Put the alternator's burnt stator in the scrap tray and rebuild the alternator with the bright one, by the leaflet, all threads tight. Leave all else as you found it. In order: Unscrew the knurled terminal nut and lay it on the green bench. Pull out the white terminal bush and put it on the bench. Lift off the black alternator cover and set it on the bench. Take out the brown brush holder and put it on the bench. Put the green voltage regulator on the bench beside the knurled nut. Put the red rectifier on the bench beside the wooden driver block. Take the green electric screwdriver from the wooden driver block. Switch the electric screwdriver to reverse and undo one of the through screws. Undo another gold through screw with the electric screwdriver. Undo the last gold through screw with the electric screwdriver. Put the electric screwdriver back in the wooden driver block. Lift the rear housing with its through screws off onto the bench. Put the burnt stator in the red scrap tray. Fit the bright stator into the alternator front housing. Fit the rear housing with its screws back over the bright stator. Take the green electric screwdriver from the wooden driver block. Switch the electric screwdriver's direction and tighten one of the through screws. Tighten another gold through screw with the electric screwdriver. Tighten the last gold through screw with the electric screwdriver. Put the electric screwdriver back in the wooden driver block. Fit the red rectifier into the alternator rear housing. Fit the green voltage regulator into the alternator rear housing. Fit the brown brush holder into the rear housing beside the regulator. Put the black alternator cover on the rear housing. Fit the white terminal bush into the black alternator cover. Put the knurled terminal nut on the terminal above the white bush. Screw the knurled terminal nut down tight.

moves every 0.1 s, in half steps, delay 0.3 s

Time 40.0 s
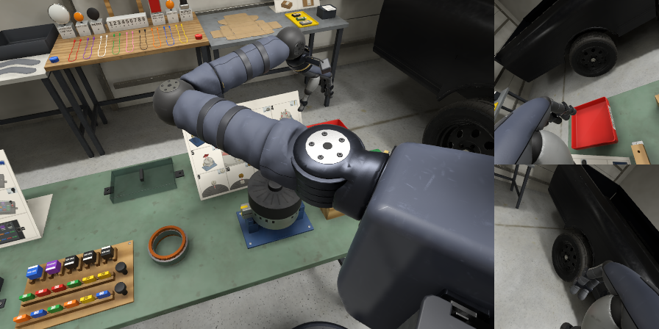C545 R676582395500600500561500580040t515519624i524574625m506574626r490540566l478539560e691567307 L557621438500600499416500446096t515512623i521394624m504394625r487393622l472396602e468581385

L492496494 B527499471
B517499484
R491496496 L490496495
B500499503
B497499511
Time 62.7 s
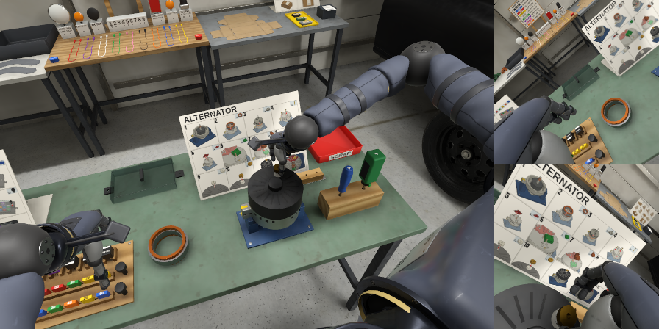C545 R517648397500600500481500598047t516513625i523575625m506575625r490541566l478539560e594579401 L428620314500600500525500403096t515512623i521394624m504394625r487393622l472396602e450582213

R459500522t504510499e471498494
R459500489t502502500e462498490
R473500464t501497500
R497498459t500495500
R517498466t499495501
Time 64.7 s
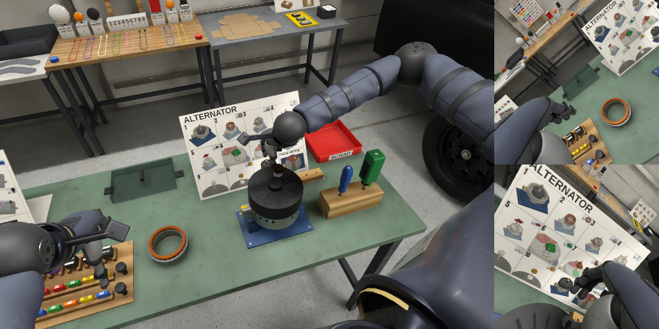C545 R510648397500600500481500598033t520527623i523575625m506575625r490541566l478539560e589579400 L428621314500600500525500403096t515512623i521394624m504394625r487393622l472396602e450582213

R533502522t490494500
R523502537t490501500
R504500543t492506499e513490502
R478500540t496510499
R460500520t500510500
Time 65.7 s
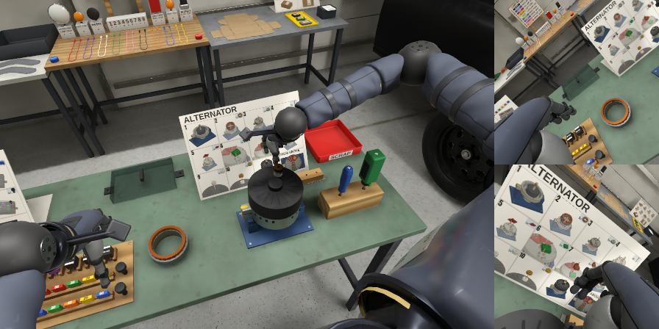C545 R510648401500600500481500598034t511526623i523575625m506575625r490541566l478539560e590579400 L428621314500600500525500403096t515512623i521394624m504394625r487393622l472396602e450581213

R534502480t497492501
R525502493t493494501
Rt494498500
hold
hold
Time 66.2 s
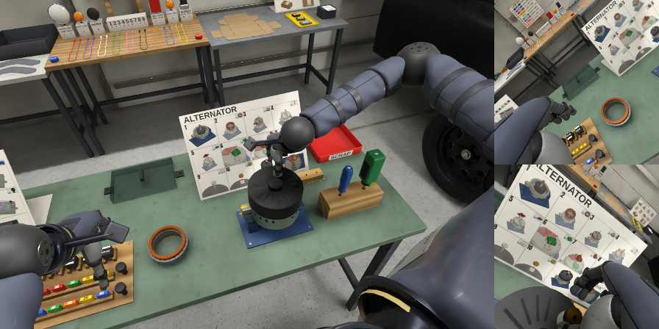C545 R515648394500600500481500598042t517517625i523575625m506575625r490541566l478539560e592579400 L428620314500600500525500403096t515512623i521394624m504394625r487393622l472396602e450581213

Rt499502500
hold
Rt501503499
R502500493e500492500
R504498484t501503499 Le500500500
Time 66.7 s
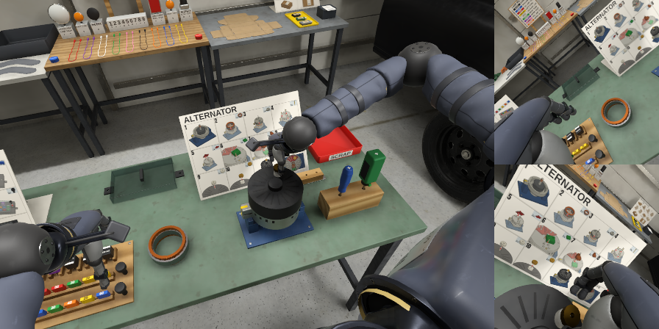C545 R515648394500600500481500598043t513517625i523575625m506575625r490541566l478539560e592579400 L428621314500600500525500403096t515512623i521394624m504394625r487393622l472396602e450581213

R502498485t501502500
Rt501500500
hold
hold
Rt500502500i500498500m500498500
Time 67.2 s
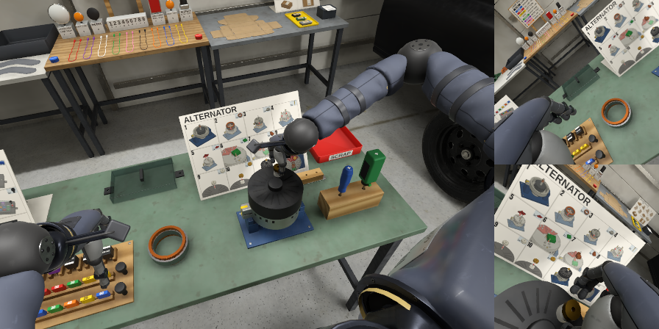C545 R515648392500600500481500598040t514520624i523575625m506575625r490541566l478539560e591578400 L428621314500600500525500403096t515512623i521394624m504394625r487393622l472396602e450581213

Rt500504500i500496500m500495500
Ri500496500
Rt500503500i500496500m500495500
Rt500503500i500496500m500495500
Rt500503500i500496500m500495500
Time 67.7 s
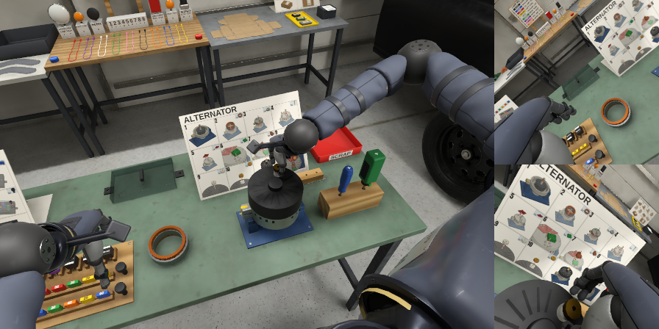C545 R515648392500600500481500598034t515522624i523571625m506571625r490541566l478539560e591578400 L428620314500600500525500403096t515512623i521394624m504394625r487393622l472396602e450581213

Rt500503500i500496500m500495500
Rt500503500i500496500m500495500
Rt500504500i500496500m500495500
Rt500499500i500496500m500495500
Ri500495500m500500499
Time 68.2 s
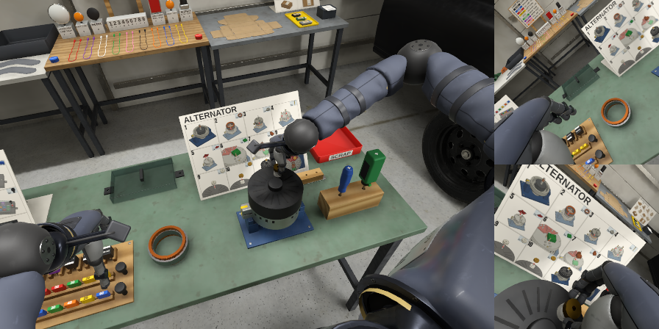C545 R515648392500600500481500598024t515526624i523565625m506563625r490541566l478539560e591578400 L428620314500600500525500403096t515512623i521394624m504394625r487393622l472396602e450581213

Rt501509498i500497499m500496498r500500499l501501499
Rt502521494i499493497m500492496r500500497l501501498
Rt503525493i499492497m500490496l501500497
Rt502520494i499492497m500491496r500500497l501500497
Rr500500497
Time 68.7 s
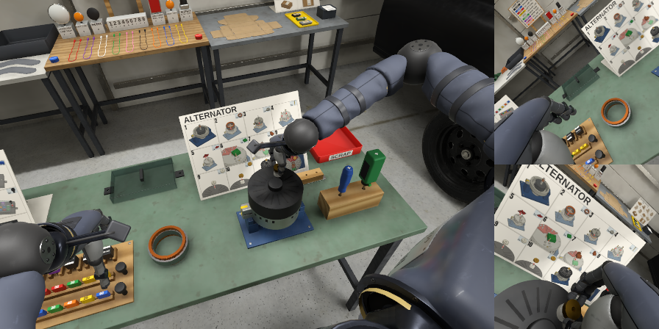C545 R515648392500600500481500598020t515527624i524563625m506561625r490541565l479539559e591578400 L428620314500600500525500403096t515512623i521394624m504394625r487393622l472396602e450581213

Ri498491497r500500497l501500498
Rr500500497l500500498
hold
Rr500501497l500500498
R500500500500486500500
R500498500500468500500r500501497l500501498
R500498500500448500500
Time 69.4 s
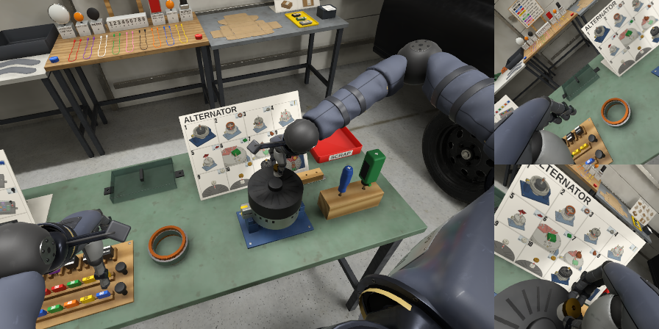C545 R515648392500600500481500598019t515528624i523563625m507561625r490540560l479539554e591578400 L428620314500600500525500403096t515512623i521394624m504394625r487393622l472396602e450581213

R500498500500430500500
R500498500499422502500t502520494i499490497m499490496r500501499l500501499e569486509
R500498500499420502500t503523492i499489496m499489495
R501498498500420500500t503526491i498488496m499488495r500501499l500501499
R502498499500420500500t503527490i498487495m499487494
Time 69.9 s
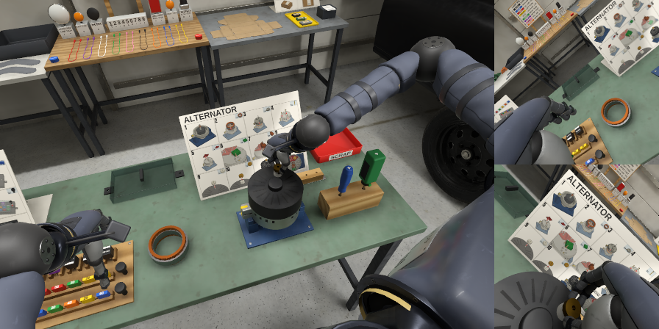C545 R515648392501600500440500580019t515528624i523563625m507561625r490541557l478540552e604576402 L428620314500600500525500403096t515512623i521394624m504394625r487393622l472396602e450581213

R500498500498432501500e527478499
R500498500499450502500
R500498500501472502500
hold
Rt502520493i498489496m501490496r499501500
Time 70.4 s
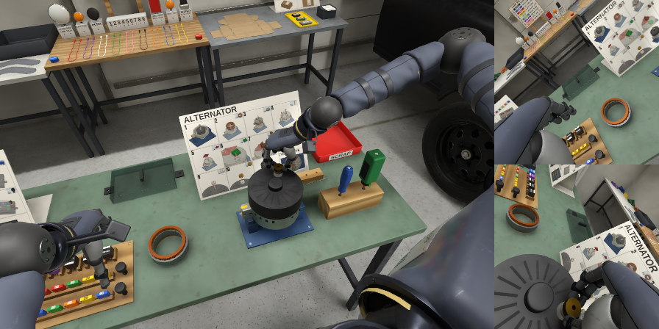C545 R515648392500600500403500523018t515529624i524563625m505561625r490542556l478542551e613571403 L428620314500600500525500403096t515512623i521394624m504394625r487393622l472396602e450581213

Rt502518495i498490497m501492497
R500498500
R502486499
R504468499
R526462497500496500500
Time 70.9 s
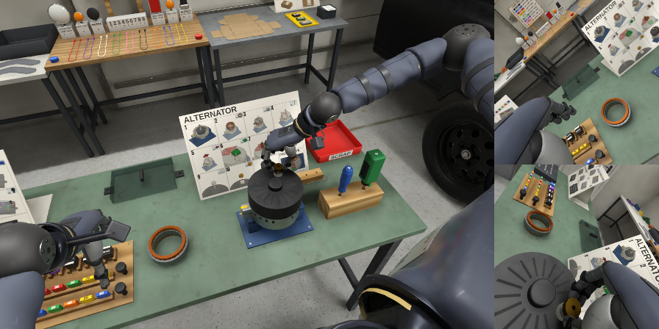C545 R515647392500600500401500516018t515528624i524563625m507561625r489543556l478542551e614571403 L428620314500600500525500403096t515512623i521394624m504394625r487393622l472396602e450581213

R555464495499494498500
R583474493499490498500e586484488
R600486492498488501500t502522493i498489497m499490496e603496481
R605494490498488501500t502524491i498488496m499489495e607508473
R605496490500486500500t503527490i497486495m499487494e608514465
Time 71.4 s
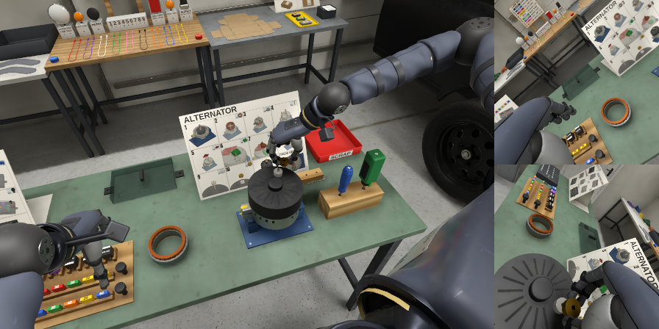C545 R523639391500600501401500512018t515528624i524563625m507561625r489543556l478542551e626567401 L428621314500600500525500403096t515512623i521394624m504394625r487393622l472396602e450581213

R605496490499486498500e612518455
R605496490499486498500e611526445
R605494490499486498500e610534435
R605494490499486498500
R605496490498486499500
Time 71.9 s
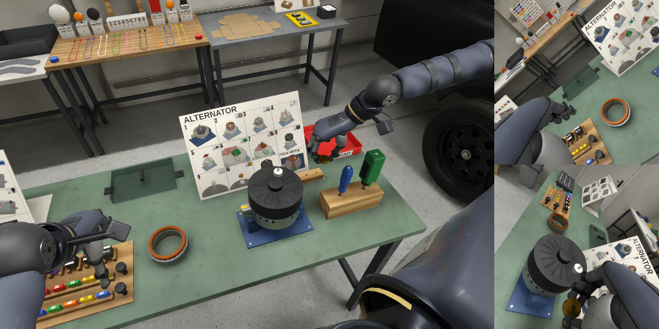C545 R552638389500600500400500500018t516529624i523563625m506561625r489543556l478542551e657571390 L428620314500600500525500403096t515512623i521394624m504394625r487393622l472396602e450581213

R605496490498486499500
R605494490499488498500
R605494490499488498500e562558399
R606500492499486498500e548558401
R606508492499486498500
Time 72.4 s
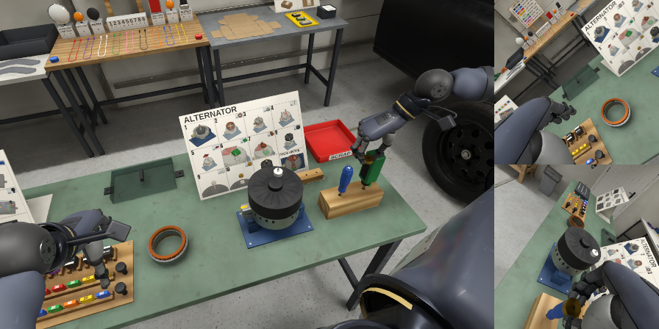C545 R580636386499600500401499488018t516529624i523563625m506561625r489543556l478542551e682584366 L428620314500600500525500403096t515512623i521394624m504394625r487393622l472396602e450581213

R600526492499488498500t501526490m500488495
R590550493499488498500
R565574496499490498500e508520450
R543592498e503508474
R523600500499498498500e501498496
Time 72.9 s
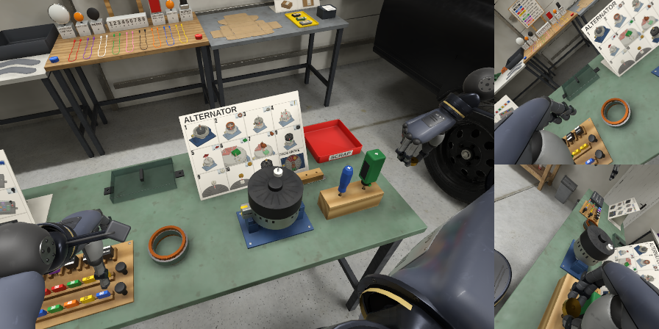C545 R608640383499600501403499476018t516529624i523563625m506561625r489543556l478542551e691596340 L428620314500600500525500403096t515512623i521394624m504394625r487393622l472396602e450581213

R508602500e498482521
R502604501e495462547
R500604500500500500500e487452570
R500602500e474456589
R500598500e463464596
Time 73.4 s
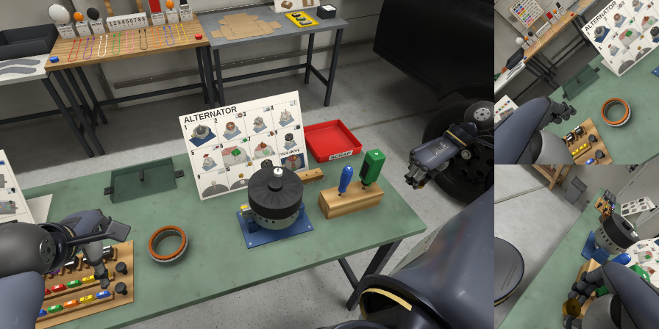C545 R616666383500600500404500472018t515529624i523563625m506561625r489543556l478542551e691594341 L428620314500600500525500403096t515512623i521394624m504394625r487393622l472396602e450581213

R500584500e458478587
R500566500
R500546500
R500530500
R501516498
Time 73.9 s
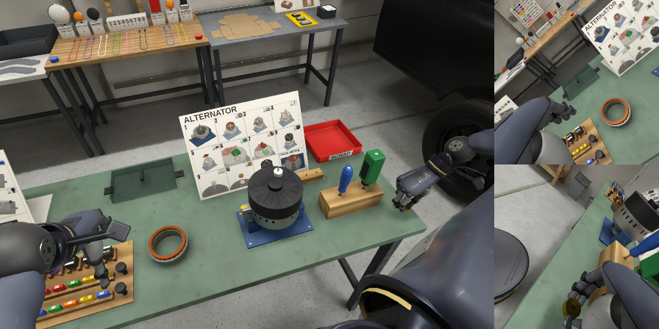C545 R616691383500600500404500472018t515529624i523563625m506561625r489543556l478542551e682586365 L428620314500600500525500403096t515512623i521394624m504394625r487393622l472396602e450581213

hold
R500500500
hold
Rt501522492i499488496m499489495
Rt500509497i500495498m500495498
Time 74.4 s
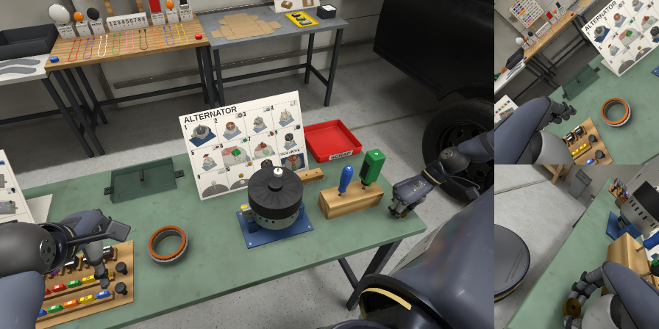C545 R616697382500600500404500473018t515529624i523563625m506561625r489543556l478542551e679585370 L428620314500600500525500403096t515512623i521394624m504394625r487393622l472396602e450581213

Rt500499500i500501500m500501500
Rt500499500i499502500m500502500
Rt500498500i499503500m500503500
Rt500497500i499504500m500504500
Rt500490500i500510500m500513500r500498503l500499503
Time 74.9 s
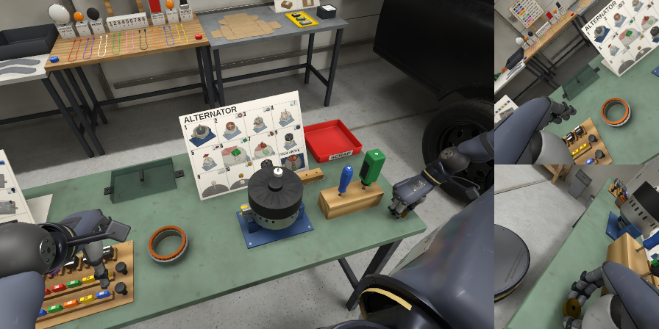C545 R616697383500600500404500473021t515527624i524564625m506562626r489543556l478542551e679585370 L428620314500600500525500403096t515512623i521394624m504394625r487393622l472396602e450581213

Rt500492500m500511500r500499503
Rt500495500i501506500r500498506l501498506
R500500500l501499503
hold
Rr500500502l500500502
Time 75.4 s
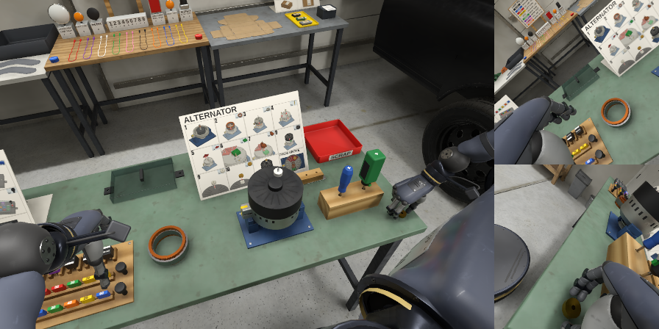C545 R616697383500600500404500473041t515519624i523574625m506575626r489542559l478541553e679585370 L428620314500600500525500403096t515512623i521394624m504394625r487393622l472396602e450581213

Rr500500502
R500486500
R500466500r500500502l501500502
R498440501e535490448 Le500502500
R499418498e536480444
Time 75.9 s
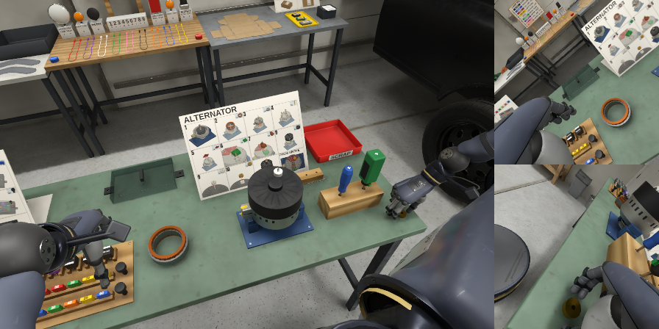C545 R616696383500600500404500472042t515518624i524575625m506576626r490541564l478539558e680585369 L428620314500600500525500403096t515512623i521394624m504394625r487393622l472396602e450581213

R503404497e534476436 Le500498500
R500398500
R500396500
R496394501
R488396501
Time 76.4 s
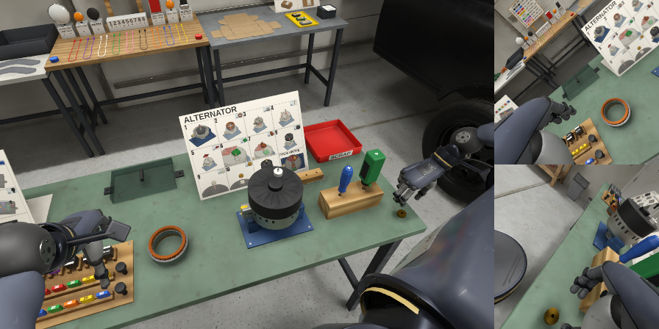C545 R616674382500600500404500473042t515518624i524575625m506576626r490541566l479539559e689581352 L428620314500600500525500403096t515512623i521394624m504394625r487393622l472396602e450581213

R478398502498504501500
R456410505498508501500
R431426505498510501500
R411450509498512501500e478512562
R399472510500514500500
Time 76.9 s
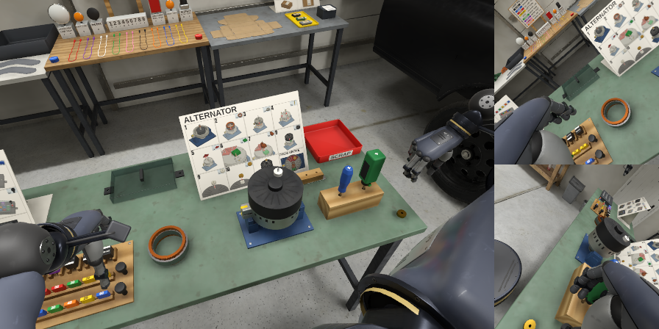C545 R611646383500600501403500476042t515518624i524575625m506576626r490541566l479539559e692578343 L428620314500600500525500403096t515512623i521394624m504394625r487393622l472396602e450581213

R393486510500514500500
R394494508500516500500
R394498508501516502500
R394498508501516502500
R394498508501516502500
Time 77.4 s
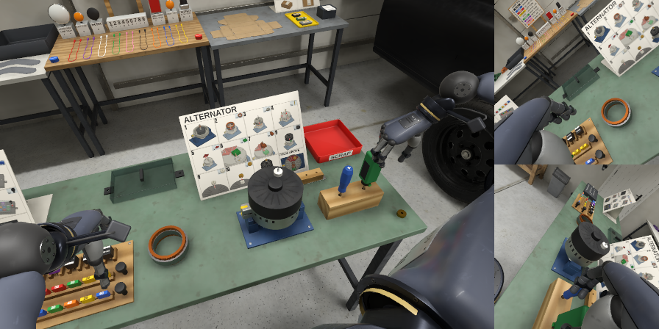C545 R585639386501600500401501488042t515518624i524575625m506576626r490541566l479539559e682581365 L428620314500600500525500403096t515512623i521394624m504394625r487393622l472396602e450582213

R395498510501516502500e411506582
R395500510500518500500
R395500510500518500500
R395500510501516502500
R395498510501516502500
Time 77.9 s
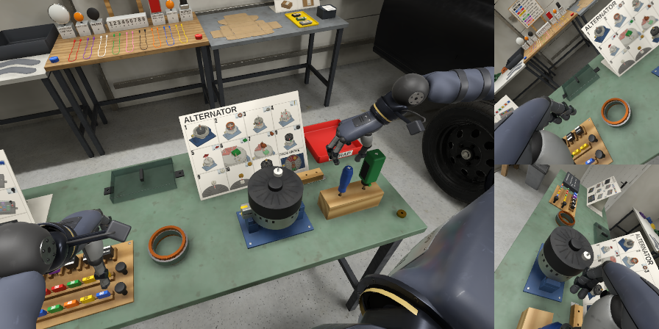C545 R556638388501600500400501503042t515518624i524575625m506576626r490541566l479539559e659584389 L428620314500600500525500403096t515512623i521394624m504394625r487393622l472396602e450582213

R396498509500516500500
R396500509500516500500e388500530
R407516508502514499500
R421534508502512501500
R454550505501508502500
